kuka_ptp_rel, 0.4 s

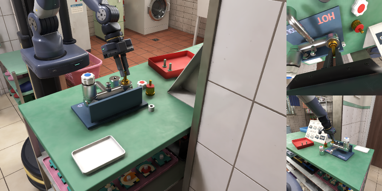R joints -14 35 90 -16 29 30, 595 104 132, 47 -2 -88, 5 100 0, 10. Torso joints 525. Base. Camera 1280 -358 552, -66 53 -54, 63 78 1

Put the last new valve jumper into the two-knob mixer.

PTP_REL {A1 -0.01, A2 1.50, A3 0.58, A4 -1.19, A5 -1.98, A6 1.34}
GRIP(0.4)
